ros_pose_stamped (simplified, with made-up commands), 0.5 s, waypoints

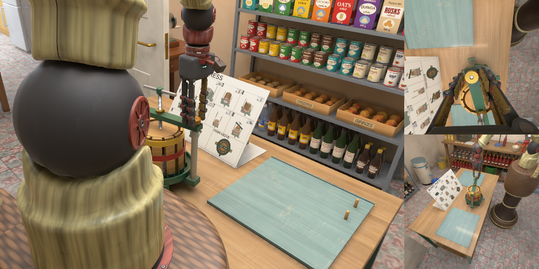R 544 234 268, 0 -1 -100, -99 12 0, 41. Base. Camera -144 -268 678, 72 50 -48, 59 -81 4
pose: {position: {x: 0.5441, y: 0.2341, z: 0.2683}, orientation: {x: 0.663, y: -0.748, z: 0.003, w: 0.000}}
gripper: {position: 0.0410}
base: {forward: 0.0000, left: 0.0000, turn_left: 0.000}

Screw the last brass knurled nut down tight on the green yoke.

pose: {position: {x: 0.5447, y: 0.2341, z: 0.2684}, orientation: {x: 0.727, y: -0.687, z: 0.004, w: -0.001}}
gripper: {position: 0.0220}
base: {forward: 0.0000, left: 0.0001, turn_left: 0.001}
